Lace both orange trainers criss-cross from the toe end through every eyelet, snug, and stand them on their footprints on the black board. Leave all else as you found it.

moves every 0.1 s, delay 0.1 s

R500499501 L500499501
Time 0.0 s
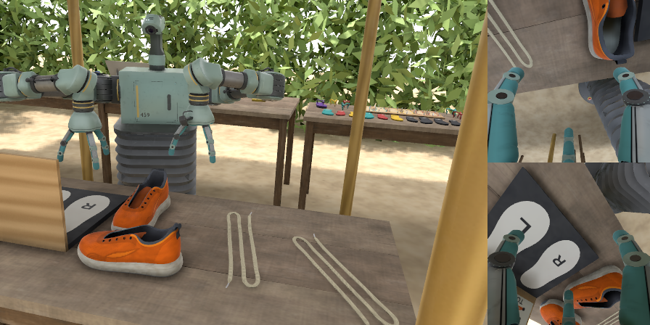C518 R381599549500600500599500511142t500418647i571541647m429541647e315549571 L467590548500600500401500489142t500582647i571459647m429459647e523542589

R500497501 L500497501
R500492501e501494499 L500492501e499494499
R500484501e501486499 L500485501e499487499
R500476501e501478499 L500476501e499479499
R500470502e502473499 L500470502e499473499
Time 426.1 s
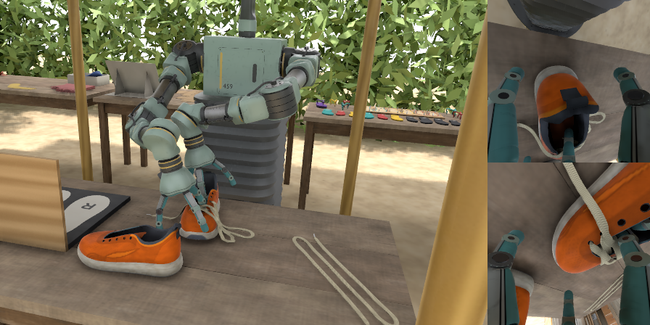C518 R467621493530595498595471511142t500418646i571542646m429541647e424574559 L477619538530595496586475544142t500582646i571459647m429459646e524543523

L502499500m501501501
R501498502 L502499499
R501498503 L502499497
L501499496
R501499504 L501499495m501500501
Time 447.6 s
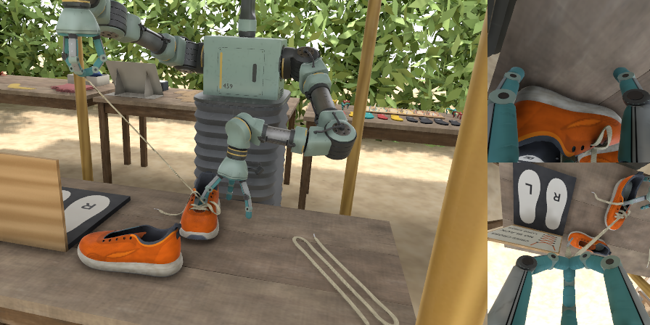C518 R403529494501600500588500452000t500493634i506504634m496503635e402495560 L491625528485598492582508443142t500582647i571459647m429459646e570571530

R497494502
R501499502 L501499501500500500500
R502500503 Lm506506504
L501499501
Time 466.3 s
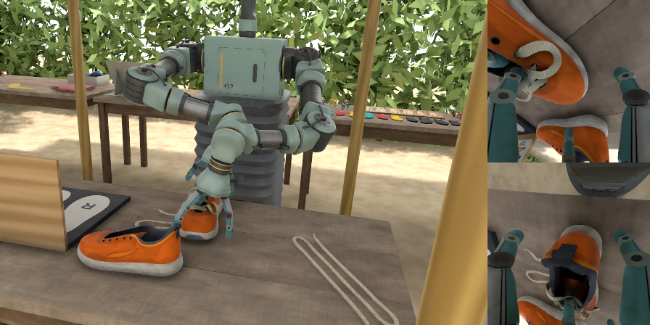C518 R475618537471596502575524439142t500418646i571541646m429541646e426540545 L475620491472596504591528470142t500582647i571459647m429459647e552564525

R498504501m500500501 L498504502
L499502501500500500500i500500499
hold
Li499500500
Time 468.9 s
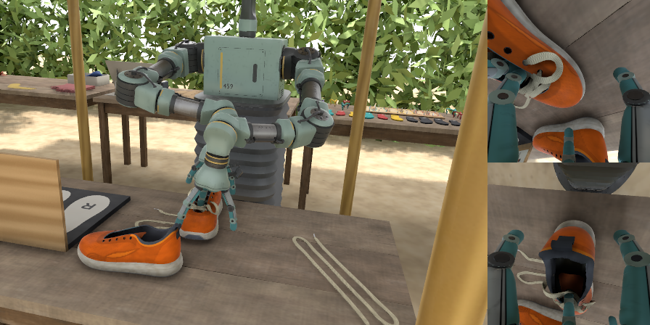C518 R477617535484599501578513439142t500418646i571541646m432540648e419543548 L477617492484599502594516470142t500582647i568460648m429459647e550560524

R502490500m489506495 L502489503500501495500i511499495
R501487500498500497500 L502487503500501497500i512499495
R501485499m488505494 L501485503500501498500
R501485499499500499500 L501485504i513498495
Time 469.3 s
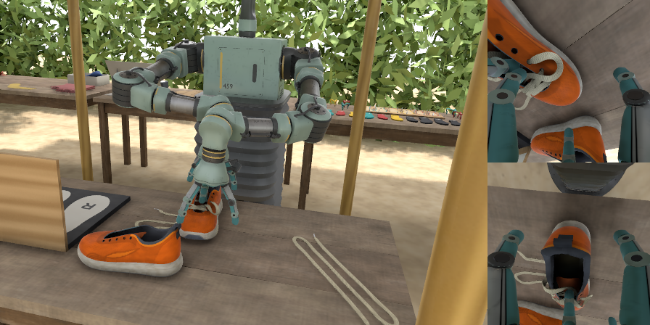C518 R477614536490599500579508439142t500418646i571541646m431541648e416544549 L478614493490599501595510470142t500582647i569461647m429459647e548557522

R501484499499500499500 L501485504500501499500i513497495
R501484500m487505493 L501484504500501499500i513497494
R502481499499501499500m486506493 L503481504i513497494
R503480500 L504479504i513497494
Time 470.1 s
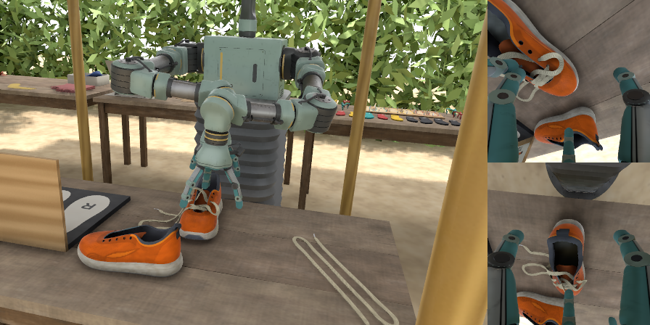C518 R479603536491600500579507439142t500418646i571541646m430541648e416534548 L481603493491600500595508471142t500582647i569460647m429459647e550549520

Li515496493
Rm486506492 Li516496493
hold
Rm485507492
Li516496493
R501497498 L501498504
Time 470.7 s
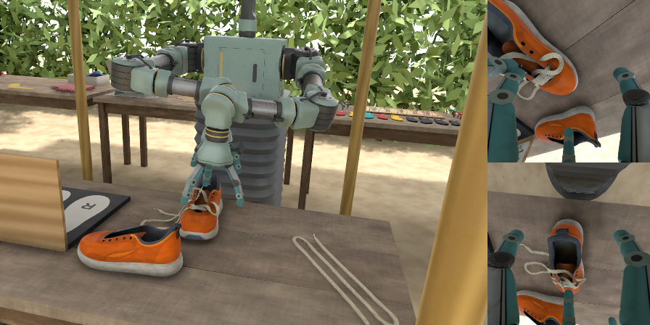C518 R480602536492600500579507439142t500418646i571541646m430540647e417533547 L481602493492600501595508471142t500582647i570459647m429459647e551548519

R505494496 L506494502i516497492
R511490494m485508491 L511491500i516497491
R515487492e515496495 L516488498
R517486493499500500500m484508491 L518487499
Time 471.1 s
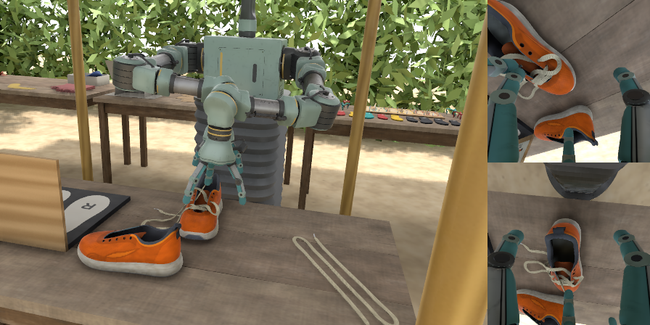C518 R482600536492600500579507439142t500418646i571541646m430540647e418532547 L483600492492600500595508471142t500582647i570459647m429459647e552547519

R520487494 L521487500
R522487495499499499500 L524487501501501499500
R525488496m484508490 L526488502501501498500
R525487496498499499500 L528488503i517496491
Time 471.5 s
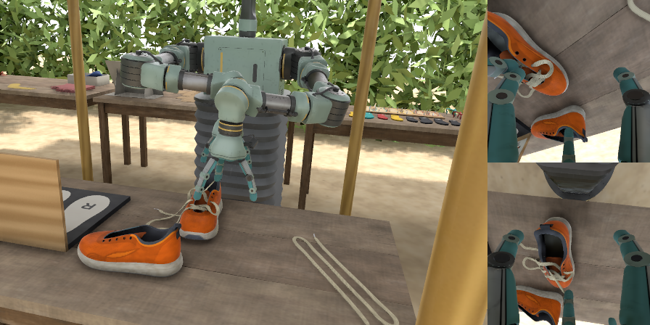C518 R489596534492600500579506439142t500418646i571541646m429541647e424529545 L490597491492600501595508471142t500582647i570460647m429459647e558545519

R525488497498499499500 L528488503500500498500i518496491
R526487497499499498500m483509491 L529487503
R530487497499499498500 L532487503500500498500i518496491
R533487496499499498500e529497496 L536487503501500498500
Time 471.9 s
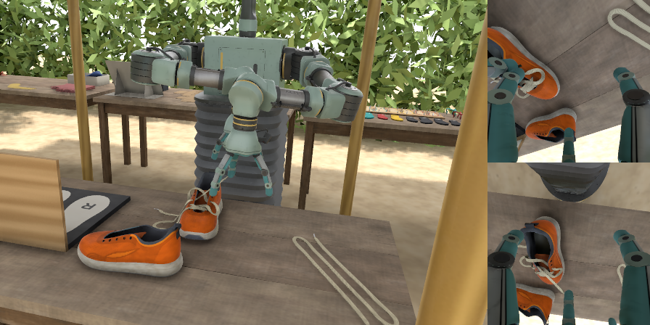C518 R498593534494600500580505440142t500418646i571541646m429541646e432527543 L500593490494600500596506473142t500582647i570459646m429459647e566541519

R536487496498498498500e530500497 L539487503501500497500
R537487496498498497500 L540487503501500497500i518495491
R537486496 L540486503501500497500e527494507
R535491496499498497500 L538490503501499498500e527496508
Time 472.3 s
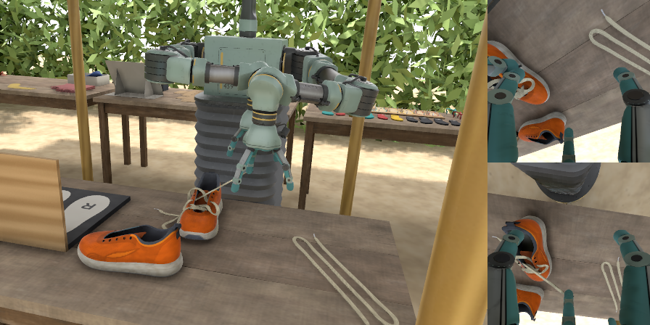C518 R511589533496600499581502442142t500418646i571541646m430540647e442525541 L513589489497600500597503474142t500582647i570460647m429459647e577538520

R528504497m483509489 L531504503501499498500i519495491e521506508
R521519497499499498500 L524519504
R515531497498499498500m483510489 L518531504501501498500
R512536497 L515536504501501498500
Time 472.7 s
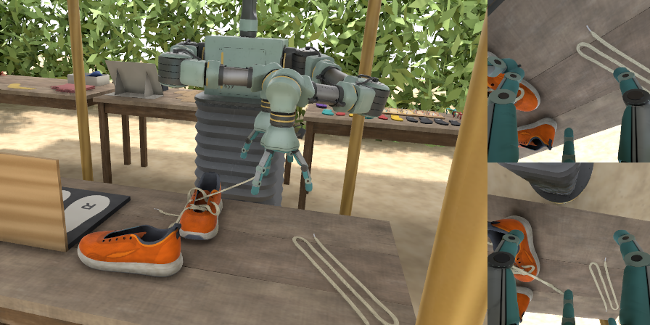C518 R520592532499600499582501443142t500418646i571541646m430540647e451527541 L524591489499600500597501476142t500582647i571459647m429459647e585538523

R508539497 L510539504
R504541497 L505541504
R501543497499500500500m482510489 L502543504500501500500
R500543497m481510489e503539508 L500544504i518495490
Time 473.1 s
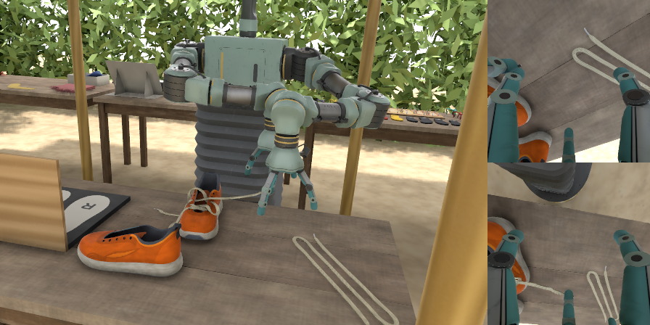C518 R524605532500600499583499444142t500418646i571541646m430540647e454538542 L528605488501600500597499477142t500582647i571459647m429459647e587546525

R499544497 L500544505
R499543498 L500544505
R499542497m483510489 L500543505i519495489
R498537499 L499538503
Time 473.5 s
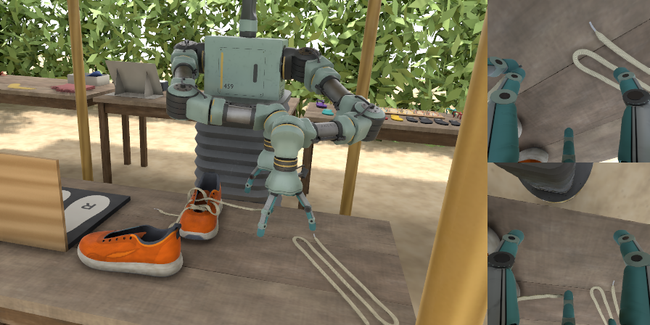C518 R524620532500600499583500444142t500418646i571541646m428541646e456550545 L528620488500600499597499477142t500582647i570459647m429459647e586556528

R499525504 L499526497
R498511511m483510490 L498512490
R499501516 L498501485
R499495518 L498495484
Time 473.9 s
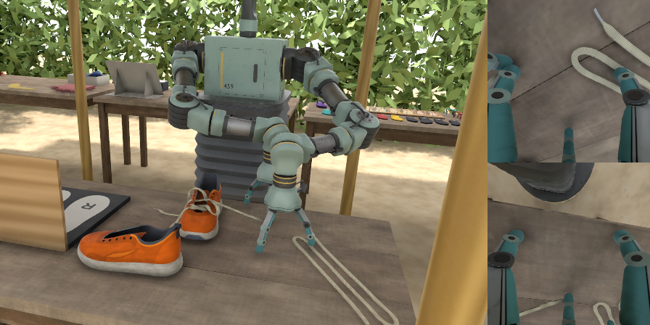C518 R524629534500600499583499444142t500418646i571541646m422545643e456558547 L528628486500600500597500477142t500582647i579457643m429459647e584562529

R500489514m493504495 L498489488i506498496
R500481510m499500500 L499481492i499499500
R500469505m512493507 L499469497i487503507
R500462503m515492508 L499461499i485504508
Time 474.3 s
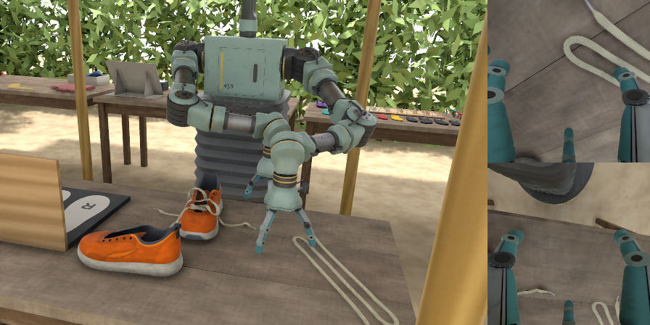C518 R524625538500600498583499444142t500417646i571541646m414550638e456555547 L528625482500600500597500476142t500582646i586455638m429459647e581560528

R499469502m513493506 L499469501i488504507
Rm506497503 L500482501i493502504
L499494502
Rm501499501
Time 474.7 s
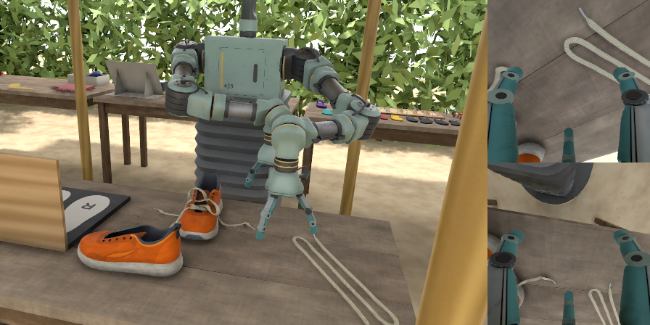C518 R525616539500600498583499444142t500418647i571541646m428542646e455548544 L528616482500600500597500476142t500582647i572459646m429459647e582554526

hold
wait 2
L498498502
hold
L498498502
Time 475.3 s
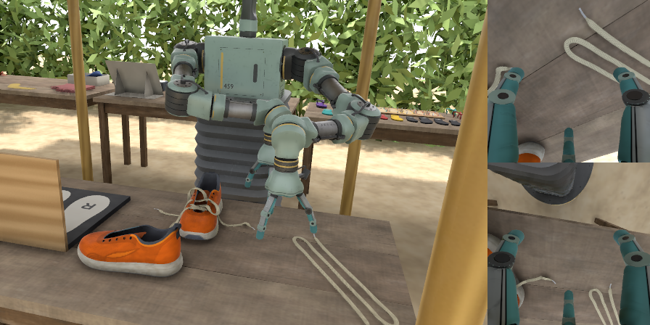C518 R524616538500600498583499444142t500418646i571541646m429541646e455548544 L527616482500600500597500476142t500582647i571459647m429459647e582554526

hold
hold
R492482498t500505500i495497500m505497500e492491497 L493481505
R484465495500499500500t500512500i489494500m511494500e483478494 L488467508
R471450493500492500500t500512500i489494500m510494500e471467492 L487466509
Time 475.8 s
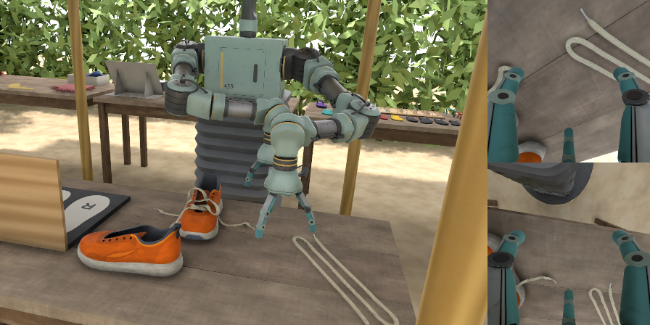C518 R524614538500600498583499444141t500421647i568539647m432539647e455547544 L526613482500600500597500476142t500582647i571459647m429459647e582554526

R462447494500484500500t500510500i490494500m510494500e460467494 L491480508
R454451494500478500500t500506500i490494500m510494500 L495493507500501500500
R450456494500477500500t500505500i490494500m510494500 L496497506
R448463494501477501500t500505500i490494500m510494500 L496498507500502501500
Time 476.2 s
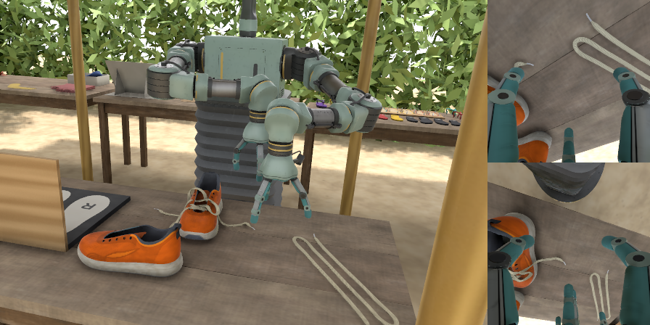C518 R511597536501600498592499460111t500434647i554531647m446531647e443536542 L523607485500600500597500476142t500582647i571459647m429459647e582549524

R447469494501478501500t500507500i490494500m510494500 L495498508500502501500
R446478494501479501500t500508500i490494500m510494500e451495510 L495498510500502501500
R446487493500480501500t500509500i490494498m510494498e451505513 L494498511500502501500
R447497494500480500500t500509500i490494493m510494493 L493498512500502501500
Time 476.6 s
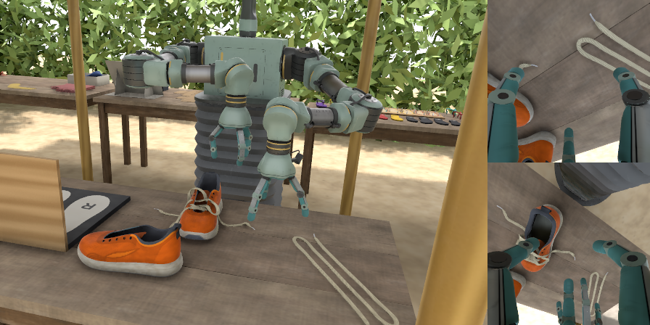C518 R493587534500600499599499485087t500443647i542524647m458524647e426529544 L522607487499600500596501473142t500582647i571459647m429459647e582549524

R449504494500481500500t500509499i490494489m510494489 L493498512500503501500
R452511494501482500500t500508500i489494489m511494489 L492498512499503501500
R455515495500483501500t500512493i490494492m510494492 L492498513499503501500
R460519495500484501500t500512490i490495496m510495496 L492498514499503501500e497506501
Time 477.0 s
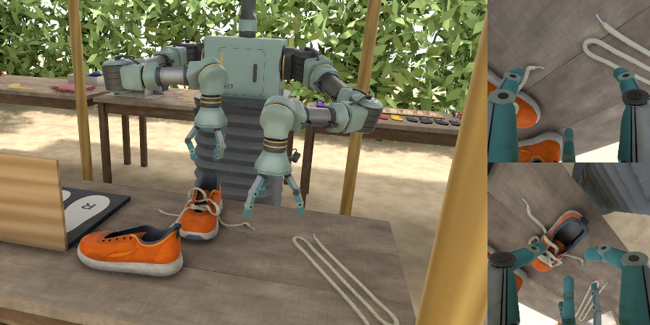C518 R476589531501600499600499507058t500454646i528516635m472516635e410534550 L520606491498600499595502470142t500582647i571459647m429459647e583550525

R464522496500485501500t500512488i491495499m508496499 L492498515500503501500
R468523497500486500500t500511492i489494500m511494500e478532520 L491498515500503501500
R470524497500486500500t500509496i496497500m504497500 L490498516499504501500
R473524497500487500500t500507499i495497500m505497500 L490498517499504501500
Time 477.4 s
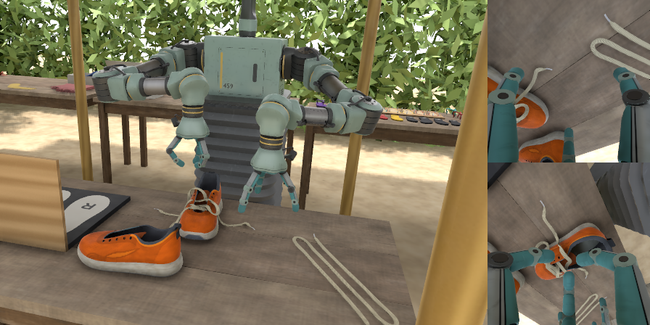C518 R464597530501600500597500524030t500470633i517510633m483510633e400543557 L517606495497600499594503467142t500582647i571459647m429459647e583551525

R475524497500487501500t500505500m503498500 L490498517499504501500
R478523498500489501500t500504500 L490498517499504501500
R480522499500489500500t500507500 L489498518499504501500
R482520499500490500500 L489498519499504502500
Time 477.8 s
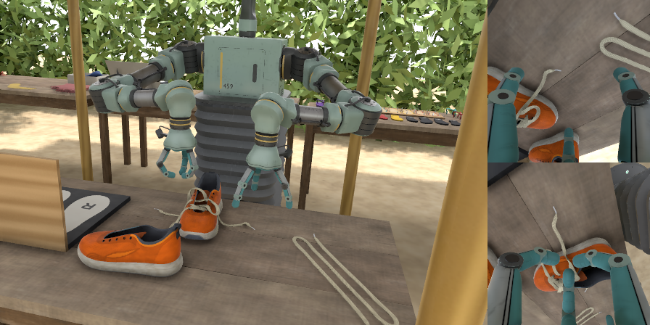C518 R455605529500600500592500539020t500477633i514508633m486508633e395552564 L514606501496600498593503462142t500582647i571459647m429459647e583551525

R484519498499491500500t500506500 L488498520499505502500
R486518499499491500500t500501499i498499499m502499499 L488498520500505502500
R487516499499492500500t500502498i496498497m505497497 L488498520499505501500
R489515499500493500500t500502500i500500499m500500499 L488497521499505501500
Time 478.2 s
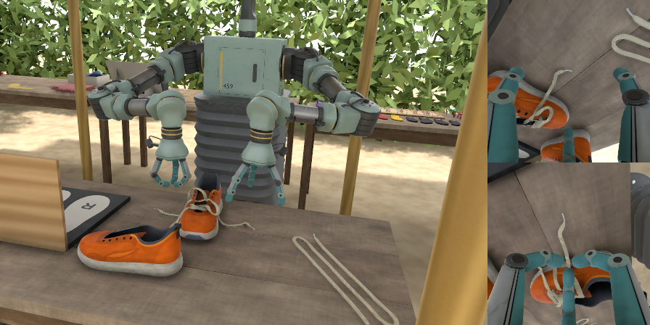C518 R450612528500600500587500549015t500483632i512507632m488507633e393558569 L510606507493600497590505457142t500582647i571459647m429459647e582552525

R489514500500494500500i501501501e500516509 L487497521499505501500
R491513500500494500500 L487497522499505502500
R492511500500495500500m499501501 L487498522499505502500
R493509500500495500500 L487498523499505502500
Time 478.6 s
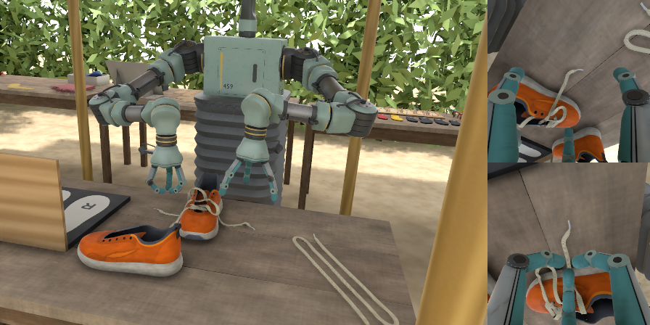C518 R446617528501600500583499555013t500485633i512507633m487507632e392563572 L505605514492600496588506452142t500582647i571459647m429459647e580553524

R494507500500496500500 L486498523499505502500
R496506501500497500500 L486498524499506502500
R497505500500497500500 L485498524499506502500
R497504500 L486498525498506502500e487507499
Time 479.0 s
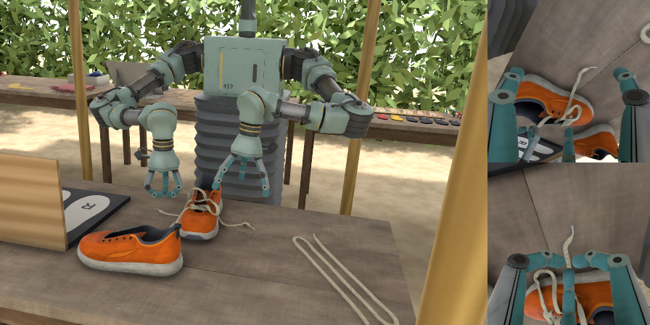C518 R444620528501600500581499559014t500485633i513507633m487508633e391566574 L501605522489599496584507447142t500582647i571459647m429459647e577554524

R498503500 L485497525498506501500e485506498
L485497526498506501500
R500500501499499500500 L485497524499506502500
L490498518
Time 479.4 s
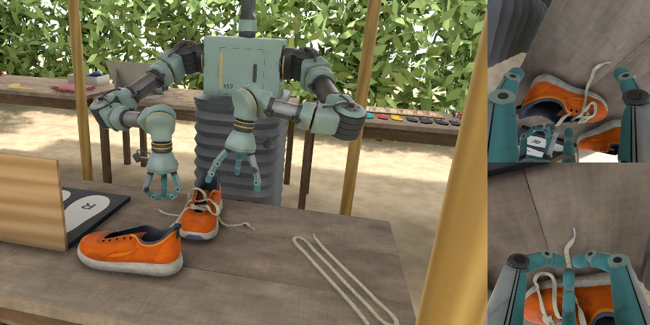C518 R443622528501600501580499560014t500485633i513507633m487508633e391567575 L496605530487599494580507441142t500582647i571459647m429459647e573555523

hold
hold
hold
hold
hold
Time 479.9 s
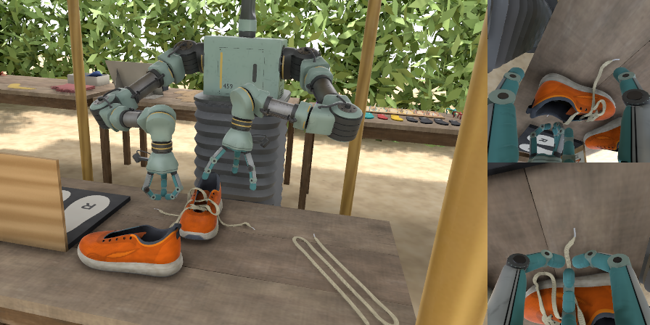C518 R443622528501600500579500561014t500485633i513507633m487508633e391567575 L494604533486599495578508438142t500582647i571459647m429459647e570556523

L500499501499500500500
L501499500
R501498501
hold
hold
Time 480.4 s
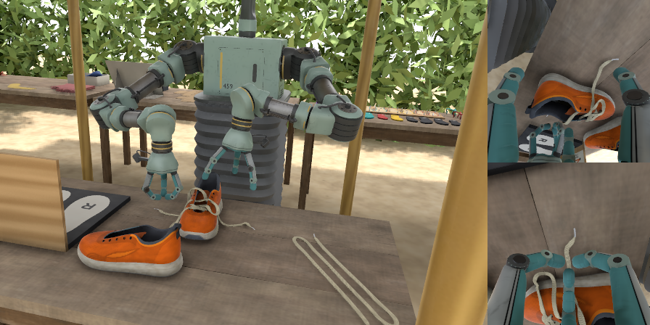C518 R443622528501600500579500561014t500485633i513507633m487508633e391567575 L494605533486599494578508438142t500582647i571459647m429459647e570556523

hold
R500517501500501500500
R500533501500502500500
R500536502
R501524502
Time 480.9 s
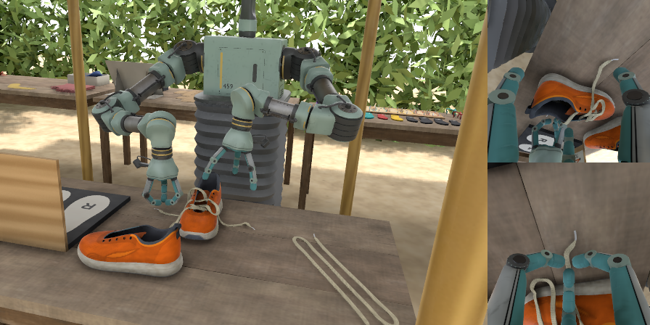C518 R443628528501600500580499560014t500485633i513507633m487508633e392570576 L494605533486599494578508438142t500582647i571459647m429459647e570556523

R500512501
R500508502
R500504501
hold
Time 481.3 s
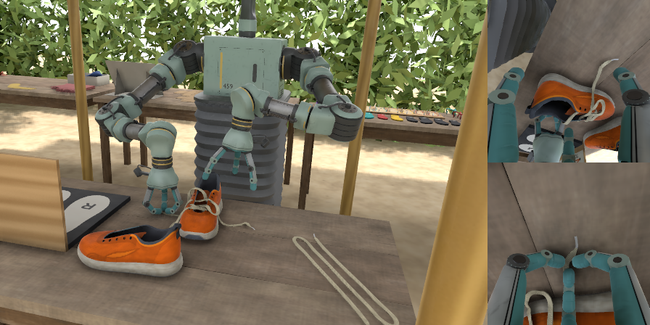C518 R443634528501600500580500559014t500485633i513507633m487508633e394574578 L494605533486599494578508438142t500582647i571459647m429459647e570556523

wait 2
Rt500505500i496497500m504497500
hold
Rt500505500i495497500m504497500
Rt500505500i495497500m504498500
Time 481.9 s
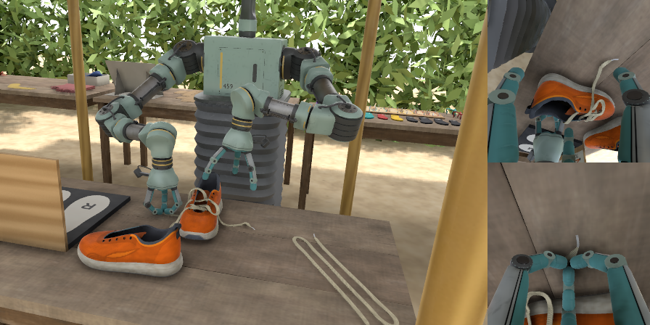C518 R443634528501600500580500559006t500489633i509505633m490505632e394574578 L494605533486599494578508438142t500582647i571459647m429459647e570556523

Rt500505500i495497500m504498500
R500500501t500505499i495497499m504498500
Rt500506499i494497499m505498500
Rt500502499i498499499m505497500
